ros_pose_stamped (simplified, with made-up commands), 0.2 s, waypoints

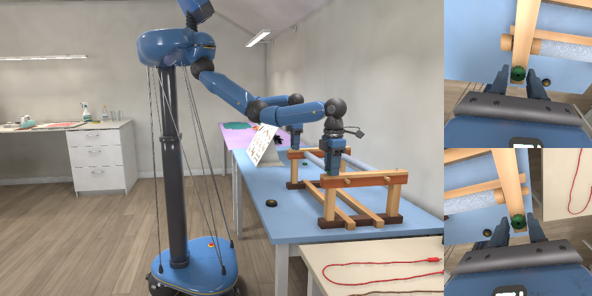R 536 -651 1045, 1 1 -100, 2 -100 -1, 39. L 525 -251 1045, 0 0 -100, -3 -100 0, 39. Base. Camera 92 -1612 1371, 5 97 -23, 100 -6 -3
right_pose: {position: {x: 0.5360, y: -0.6510, z: 1.0447}, orientation: {x: -1.000, y: -0.008, z: -0.004, w: 0.004}}
right_gripper: {position: 0.0389}
left_pose: {position: {x: 0.5249, y: -0.2508, z: 1.0450}, orientation: {x: -1.000, y: 0.015, z: -0.002, w: 0.002}}
left_gripper: {position: 0.0389}
base: {forward: 0.0000, left: 0.0000, turn_left: 0.000}

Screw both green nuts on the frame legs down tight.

right_pose: {position: {x: 0.5358, y: -0.6516, z: 1.0451}, orientation: {x: -0.973, y: -0.233, z: -0.003, w: 0.005}}
left_pose: {position: {x: 0.5253, y: -0.2507, z: 1.0454}, orientation: {x: -0.978, y: -0.210, z: -0.001, w: 0.002}}
base: {forward: 0.0000, left: -0.0004, turn_left: 0.000}
